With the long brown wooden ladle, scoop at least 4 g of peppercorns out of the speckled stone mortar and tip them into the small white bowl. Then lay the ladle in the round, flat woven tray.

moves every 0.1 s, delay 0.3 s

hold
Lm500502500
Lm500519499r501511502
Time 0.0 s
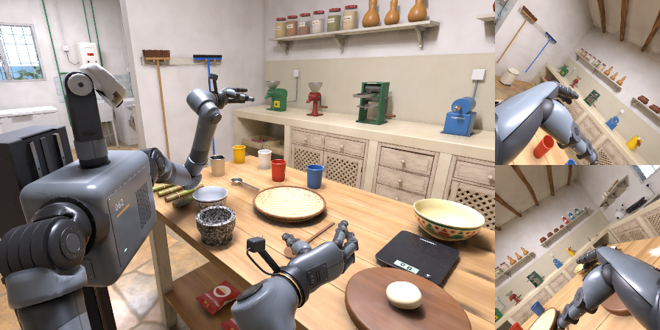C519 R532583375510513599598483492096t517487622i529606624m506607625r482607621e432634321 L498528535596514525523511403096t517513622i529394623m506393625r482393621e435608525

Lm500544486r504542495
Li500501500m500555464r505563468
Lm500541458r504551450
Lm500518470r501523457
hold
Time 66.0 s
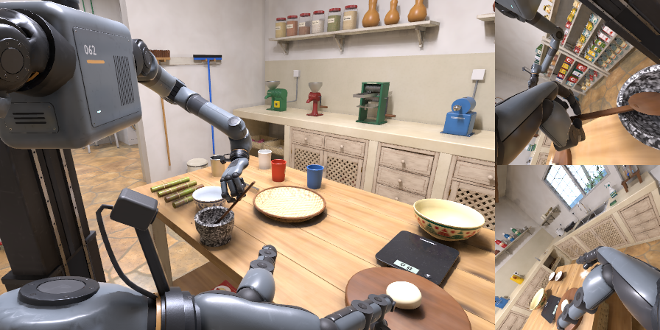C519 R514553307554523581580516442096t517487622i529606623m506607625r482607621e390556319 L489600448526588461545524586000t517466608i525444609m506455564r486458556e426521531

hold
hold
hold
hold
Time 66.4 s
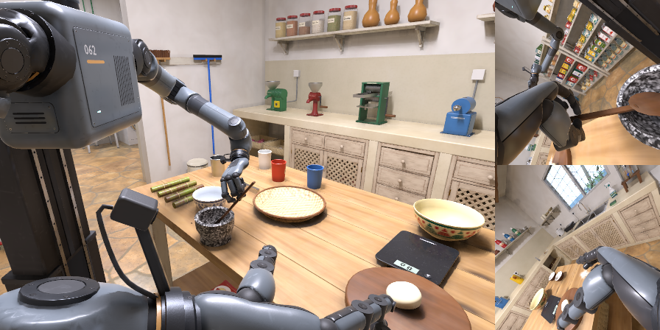C519 R514553307554523581580516442096t517487622i529606623m506607625r482607621e390556319 L489600448526588461545524586000t517466608i525444609m506455564r486458556e426521531

L501502502501499501500
L503503505502498502500
L503504506502497503500
L503505506502496503500
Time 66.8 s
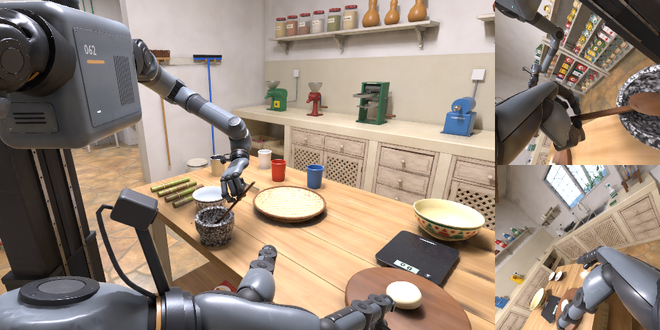C519 R514553307554523581580516442096t517487622i529606623m506607625r482607621e390556319 L489600448526588462545524586000t517466608i525444609m506455564r486458556e426521531

L503505505502496503500
L502504504502496503500
L501503502502497503500
L500501500502499503500
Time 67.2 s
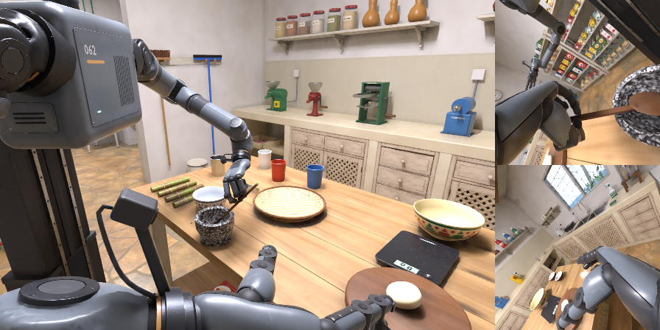C519 R515553307554523581580516442096t517487622i529606623m506607625r482607621e390556319 L490602450525590465541523588000t517466608i525444609m506455564r486458556e427521531

L501500499502500504500
L502499499502500504500
L503500499503500505500
L503501498504500506500
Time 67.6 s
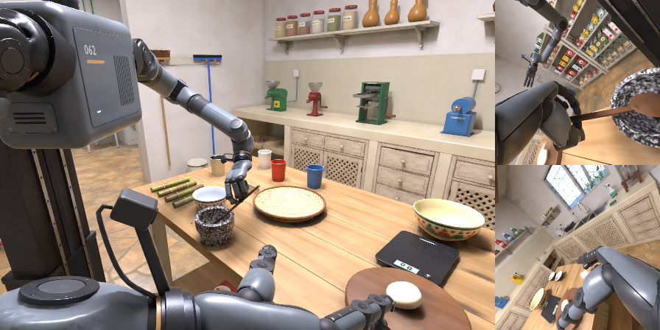C519 R514553307554523581580516442096t517487622i529606623m506607625r482607621e390556319 L491603451521593469536522591000t517466608i525444609m506455564r486458556e428521530

L505502497504500508500
L505504497504500509500
L506507497505500510500
L507509496505500511500
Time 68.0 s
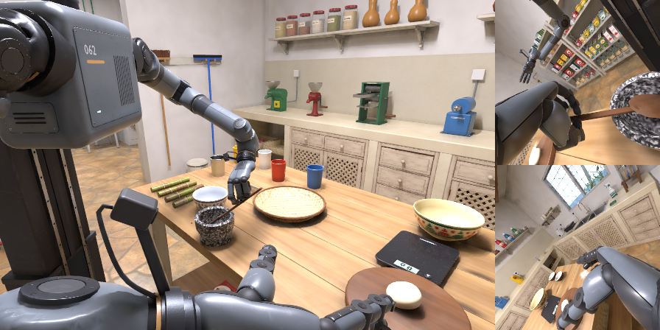C519 R514553307554523581580516442096t517487622i529606623m506607625r482607621e390556319 L492603451513595473534521592000t517466608i525444609m506455564r486458556e431522529

L508511496506500512500
L508512496507500513500
L507512496507500513500
L507512496506500512500
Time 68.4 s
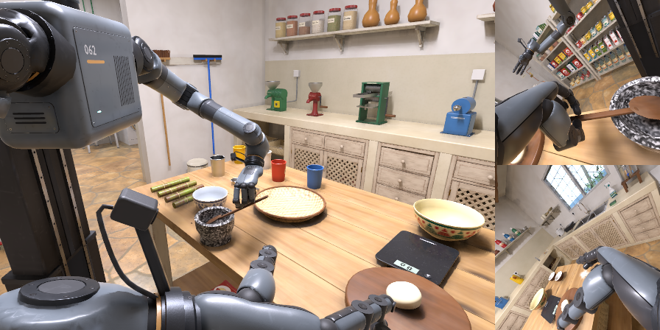C519 R515553307554523581580516442096t517487622i529606623m506607625r482607621e390556319 L494607450498598479531520593000t517466608i525444609m506455564r486458556e439526525

L507510497505500511500
L506508497505500510500
L505506498504500507500
L505504498503500505500
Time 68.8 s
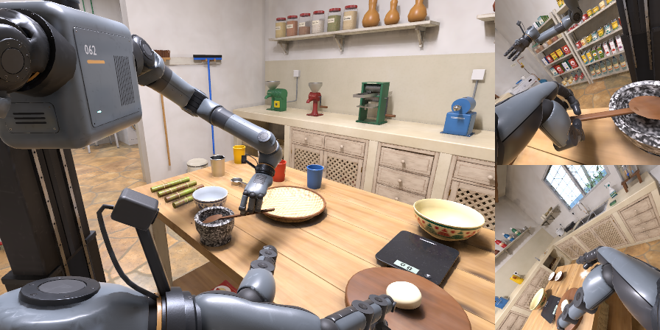C519 R515553307554523581580517442096t517487622i529606623m506607625r482607621e390556319 L497612448479597488527517595000t517466608i525444609m506455564r486458556e448531518

L506503497503500505500
L506504497503500506500
L506506497504500507500
L506509497505500509500
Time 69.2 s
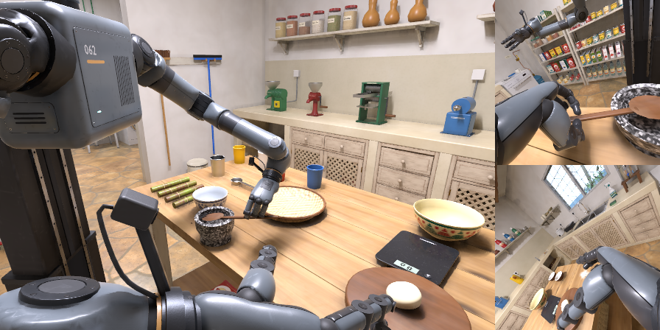C519 R515553307554523581580516442096t517487622i529606623m506607625r482607621e390555319 L499615448469595493526515595000t517466608i525444609m506455564r486458556e454534512

L504508498506500511500
L502506499506500511500
L500502500505500508500
L499499500503500505500
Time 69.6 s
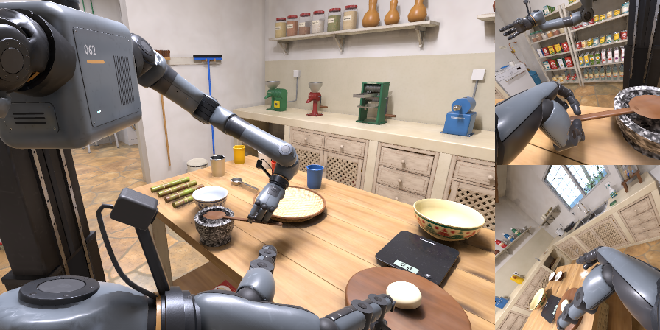C519 R514553307554523581580516442096t517487622i529606623m506607625r482607621e390556319 L501618447457590499524513596000t517466608i525444609m506455564r486458556e460536504

hold
hold
hold
hold
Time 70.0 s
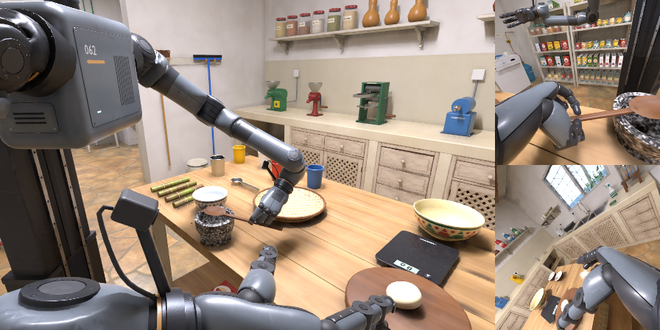C519 R515553307554523581580517442096t517487622i529606623m506607625r482607621e390556319 L501618447447585504522510597000t517466608i525444609m506455564r486458556e465537498

hold
L501500503
L501500506500500501500e503496501
L501499512
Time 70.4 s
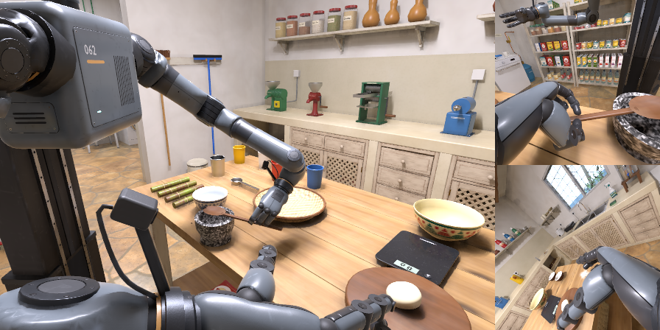C519 R515553307554523581580516442096t517487622i529606623m506607625r482607621e390556319 L501618447447585504522510597000t517466608i525444609m506455564r486458556e465537498

L502498519501500501500
L503497524501500502500
L503497527
L504497530
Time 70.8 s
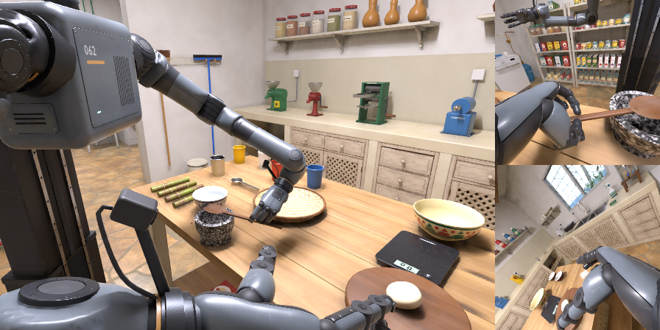C519 R515553307554523581580517442096t517487622i529606623m506607625r482607621e390556319 L501618451447584504522510597000t517466608i525444609m506455564r486458556e466536498

L504498533
L504499534
L504499535
L504498535500500500500
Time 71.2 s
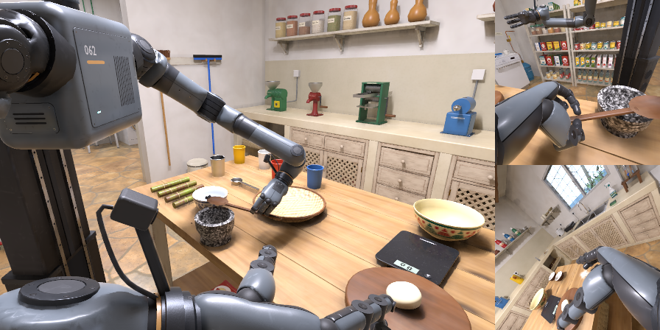C519 R514553307554523581580516442096t517487622i529606623m506607625r482607621e390556319 L502617463445584504522510597000t517466608i525444609m506455564r486458556e465534501

L504498533499500499500
L504498531499501498500
L504497528499501497500
L502494523498500495500e497491512
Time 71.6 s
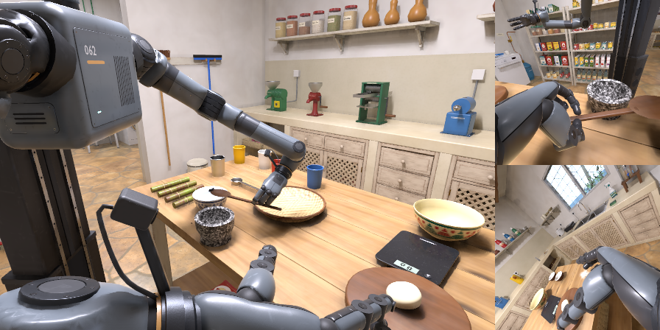C519 R515553307554523581580516442096t517487622i529606623m506607625r482607621e390556319 L504616478445584504522510597000t517466608i525444609m506455564r486458556e465533502

L500491519496500492500
L497488513494500488500
L494485507492500485500
L491482504491500484500
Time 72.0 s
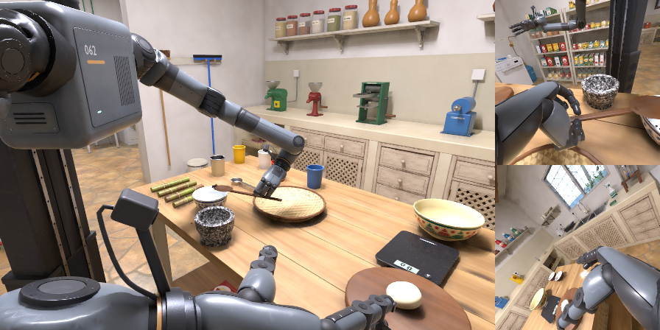C519 R515553307554523581580517442096t517487622i529606623m506607625r482607621e390556319 L505614489451587501523512597000t517466608i525444609m506455564r486458556e465530505

L489482504491500484500
L488482505491500484500
L487482506491500484500
L485481507491500484500
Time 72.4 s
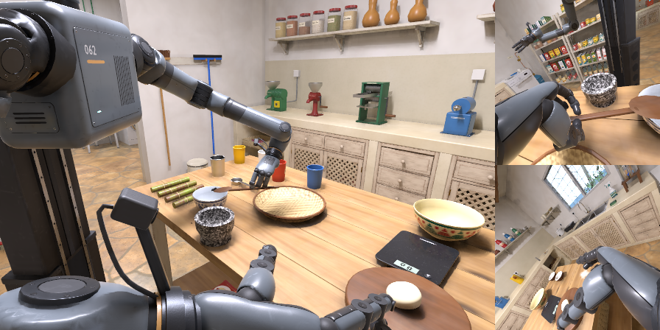C519 R514553307554523581580516442096t517487622i529606623m506607625r482607621e390556319 L503608492472596491527517595000t517466608i525444609m506455564r486458556e453524519

L484480508491500484500e468470520
L484477509491500484500
L485475508491500484500
L486474504491500485500
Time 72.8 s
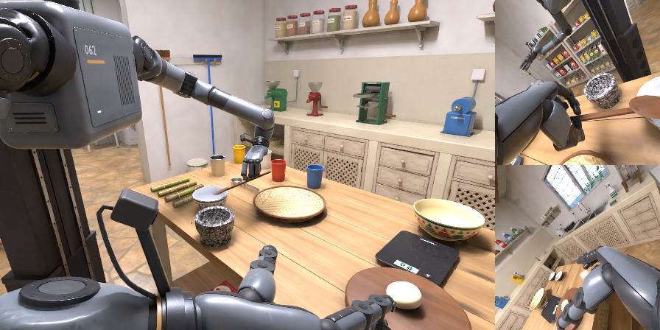C519 R515553307554523581580517442096t517487622i529606623m506607625r482607621e390556319 L498600494496598479532521593000t517466608i525444609m506455564r486458556e438515530

L489474499492500487500
L493477488494501491500
L497480475496502495500
L499483465498503497500
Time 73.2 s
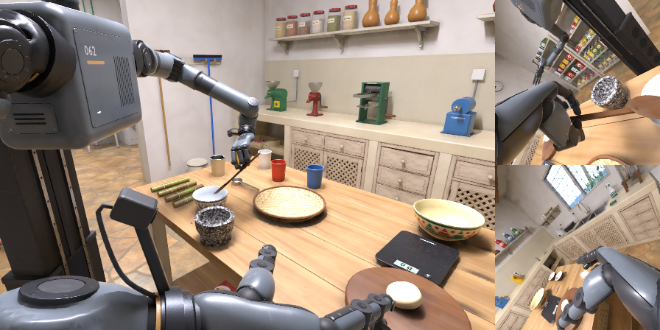C519 R514553307554523581580516442096t517487622i529606623m506607625r482607621e390556318 L493589496520593468537523590000t517466608i525444609m506455564r486458556e426500536

L500485459498504498500
L499488454498505497500t502492496
L498490452498505497500e506504499
L497493452497504496500
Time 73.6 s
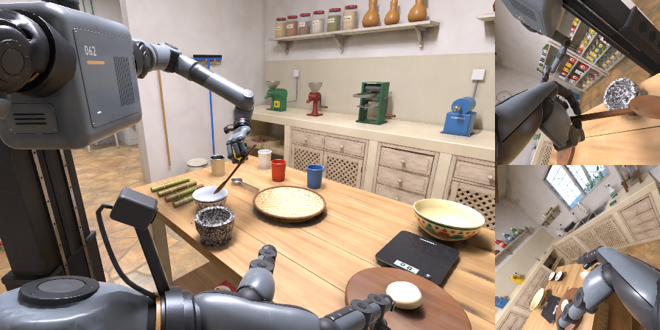C519 R514553307554523581580516442096t517487622i529606623m506607625r482607621e390556318 L492581484526589463542524587000t517466608i525444609m506455564r486458556e423492536

L498496453496504495500
L498500456497504496500
L498502461497504496500
L498503471497503497500
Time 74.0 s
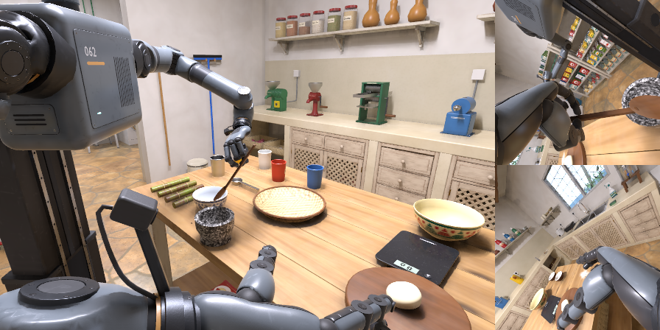C519 R514553307554523581580516442096t517487622i529606623m506607625r482607621e390556318 L491577463528586458549525583000t517466608i525444609m506455564r486458556e426494536

L498503480498501498500
L499501491
L499500497
hold
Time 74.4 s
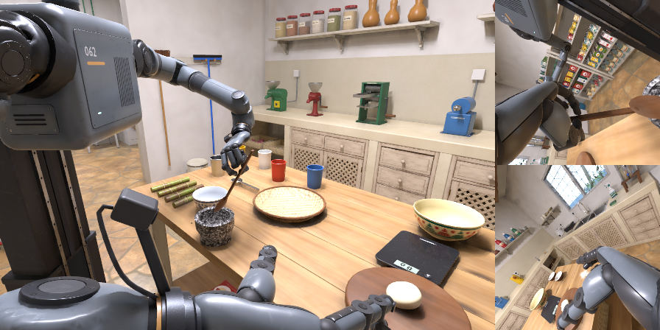C519 R515553307554523581580516442096t517487622i529606623m506607625r482607621e390556318 L491578448530583453555525580000t517466608i525444609m506455564r486458556e428504535

hold
L498501503498499497500e496495501
L495502507496498495500
L492504510494497492500
L490507511493496490500
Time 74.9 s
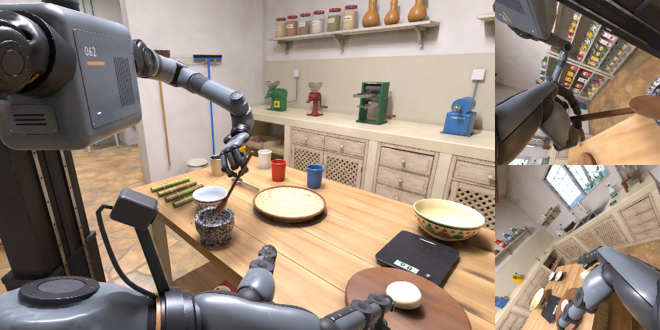C519 R514553307554523581580516442096t517487622i529606623m506607625r482607621e390556318 L491578447531583453555525580000t517466608i525444609m506455564r486458556e429505535

L489511511494497490500e472511501
L490515509494498492500e470521499
L493516505496499494500e477524496
L497516503498499496500e486521495
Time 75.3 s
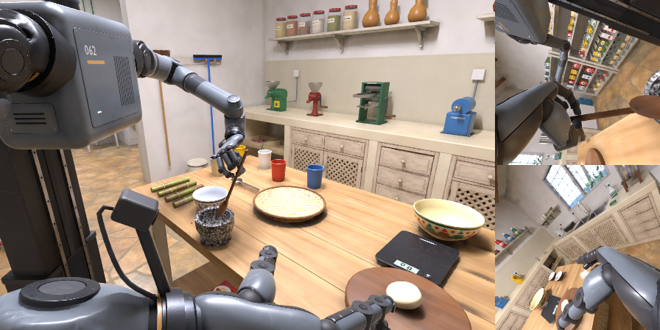C519 R515553307554523581580517442096t517487622i529606623m506607625r482607621e390556319 L489580450542575448554525580000t517466608i525444609m506455564r486458556e422503536

L499513501e495514496
L500511500e500508498
L501508500501500501500
L502507499502500503500
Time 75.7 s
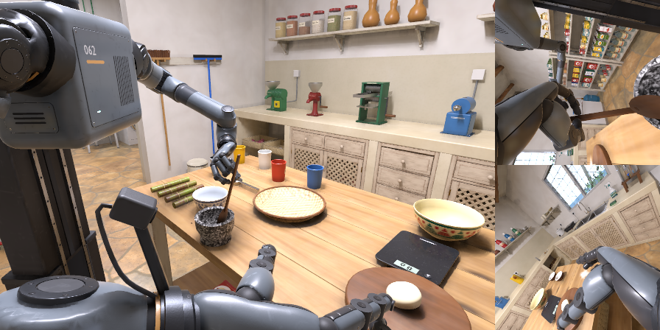C519 R514553307554523581580516442096t517487622i529606623m506607625r482607621e390556318 L486586453550567445555525580000t517466608i525444609m506455564r486458556e412512534

L505507497504500506500
L508507495506500509500
L510508495507500511500
L509508495506499510500
